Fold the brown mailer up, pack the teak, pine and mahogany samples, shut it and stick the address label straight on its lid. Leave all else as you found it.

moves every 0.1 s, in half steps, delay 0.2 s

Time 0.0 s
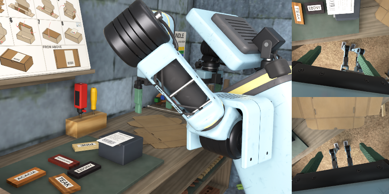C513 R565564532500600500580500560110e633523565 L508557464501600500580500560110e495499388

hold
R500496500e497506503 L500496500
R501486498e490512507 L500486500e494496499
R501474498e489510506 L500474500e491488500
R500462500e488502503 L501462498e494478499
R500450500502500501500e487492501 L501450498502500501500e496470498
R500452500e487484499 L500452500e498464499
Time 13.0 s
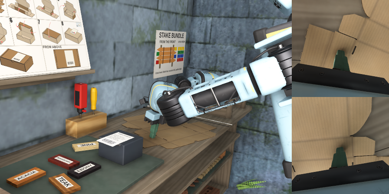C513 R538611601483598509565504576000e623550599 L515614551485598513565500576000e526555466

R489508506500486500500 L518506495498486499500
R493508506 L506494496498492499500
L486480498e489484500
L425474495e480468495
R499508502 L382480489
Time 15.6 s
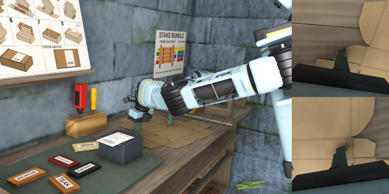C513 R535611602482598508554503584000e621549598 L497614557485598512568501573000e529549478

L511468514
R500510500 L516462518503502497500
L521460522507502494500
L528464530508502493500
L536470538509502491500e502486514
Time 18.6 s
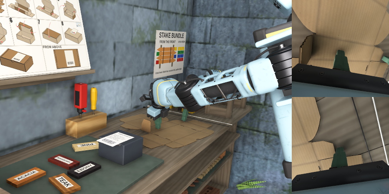C513 R556612623486598513568500573000e640548609 L522613584505594533568473568000e543549494

R479506478
R483500484
R483492484
R482478485
R482466485
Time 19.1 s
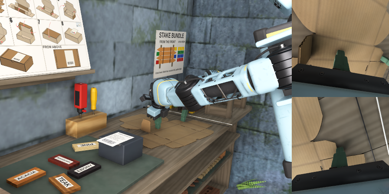C513 R555612621488598514569498572000e637549608 L522613584504594533568473568000e543549494

R481462483498498505500
R476460476494498508500
R468464468491498509500
R463472461490498508500
R457484454490498507500
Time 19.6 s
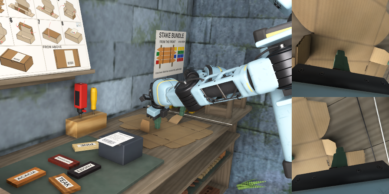C513 R551601617484598511568503573000e636546608 L521613584504594533568473569000e542548494

R455498453492498507500
R459506460494500508500e476504485
R464520464492500507500e479508484
R466528467493498506500
R473536472496500505500
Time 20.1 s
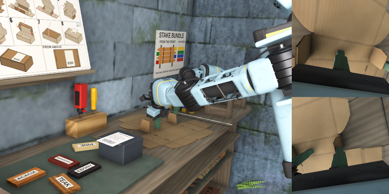C513 R540601606478597504567512573000e629547604 L521613584504594533568473568000e543548494

R480540480
R487542485500500500500
R503524493
R525488494495498502500
R550474481492498503500 L504502500
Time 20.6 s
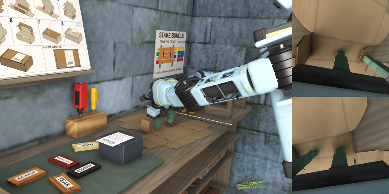C513 R536610600476597503567514573000e626551600 L521613584504594533568473568000e542549494

R567480458 L504492500
R576494438e562508523 L505488485499500502500
R575500431503502499500e554508518 L502490452496500505500e454520442
R571504429503502497500 L502498422493500506500e443528417
R565508433503500497500 L505504401490498507500e446530406
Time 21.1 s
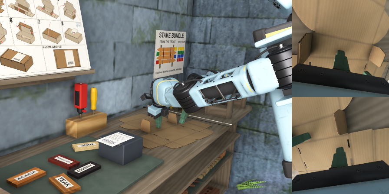C513 R553605589475597500566517573000e641553607 L522611580503595532568475569000e537551488

R562506440 L506500393490498508500e452524402
R552506449501500498500 L510504380487498509500e456520397
R539506463502500496500 L510504366486498511500
R521512479 L508502361483498512500
R509524491 L510502362484498510500
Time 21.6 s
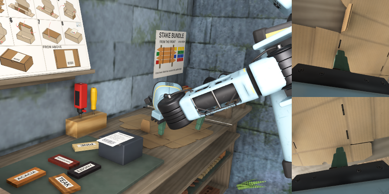C513 R568607574476597503567514573000e649556608 L524612550494597523569488572000e525557460

R501526498 L509502388487500509500
R500522500 L505502421490500507500
R499512502 L503510460
L500520485
L499522497
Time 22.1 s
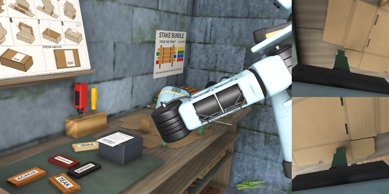C513 R569611572477597503567514573000e650558606 L526611525486598514568499573000e521558442

L499518502
L499514502
hold
hold
R500510500 L508510510e499500513
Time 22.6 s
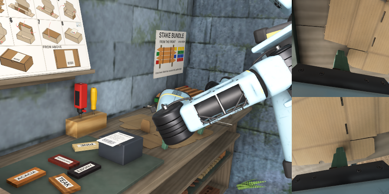C513 R569611572477597503567514573000e650558606 L526614524486598514568500573000e522559441

L516508518
L521506522
L518504519
L511496514
L507486510
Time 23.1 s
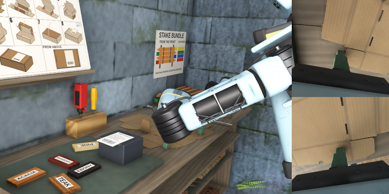C513 R569611572477597503567514573000e650558607 L528614527486598512568501573000e521559444

L508472510
L512464512
L518462519504502495500
L523462526507502494500
L531466534508502493500
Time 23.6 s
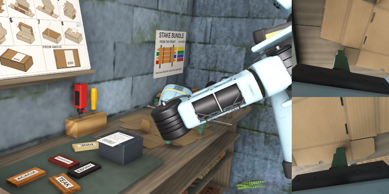C513 R569611573477597503567513573000e650558607 L530607528486598513568500573000e521557446

L538476541509502491500
L543492546509502491500
L539500544508500493500
L537512541507500494500
L532524536507502494500e514512522
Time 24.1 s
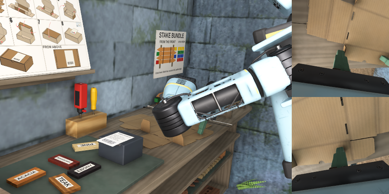C513 R569611573477597503567514573000e650558607 L539602538493598520569490572000e523558453

L527534532507502494500
L521538527
L516542518
L511538514499500502500
L516512518500500500500
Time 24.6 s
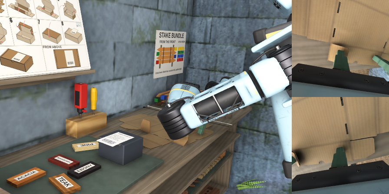C513 R569611573477597503567514573000e650558607 L546611546496597524569485571000e527562458

L527490528
L533492534
L530502535499500502500
L517518521500500500500
R500508500 L506524507503500497500
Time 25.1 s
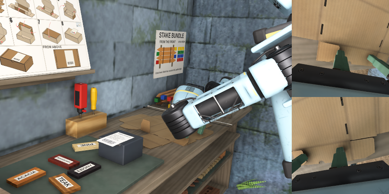C513 R569611573477597503567514573000e650558607 L553611553496597523569486571000e531563466

R500496500 L498518499507500494500
R506482507 L498510499509500491500
R539476546507502494500 L498508499509502489500
R578482585514502489500 L498508499511502490500
R589502595512502488500e580460532 Le496502480
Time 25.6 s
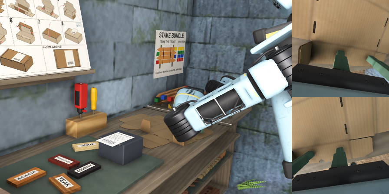C513 R570609574477597503567513573000e650558607 L554613554501596529568478570000e532565464

R578520581509502489500 L498508499503500499500
R544528548
R513528515503500497500
R489518491
R479508479
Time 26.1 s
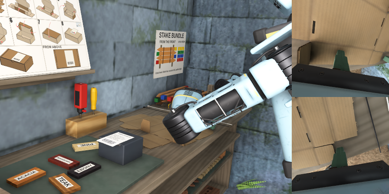C513 R588612593486598513569500573000e667551613 L554613554505594533568473568000e531566461

R478508477
R480504480
R488496488
R488486488
R488474488 L502510501501500498500
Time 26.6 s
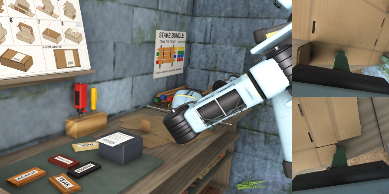C513 R586612590487598514569498573000e663552612 L553613554504594533568473568000e531566461

R487466485497500503500
R480460480493500506500
R475460473492498507500
R467466466491498509500
R459476460490498508500e469500497
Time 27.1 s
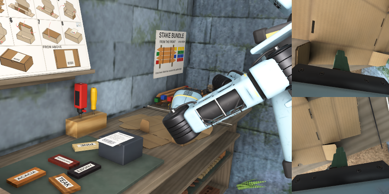C513 R583603587485598512569501573000e661550613 L553613554504594533568473568000e531566461

R455492453490498507500
R458502457492498507500
R463514461492500507500
R465524465492500507500
R472534470
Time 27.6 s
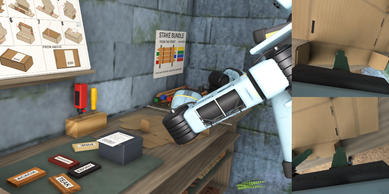C513 R572601576479598505567511573000e652553610 L553613554505594533568473568000e531566461

R478538477497498503500
R483540484499500502500
R488534492502498501500
R491496511499490502500
R488456536497478503500 L504506502
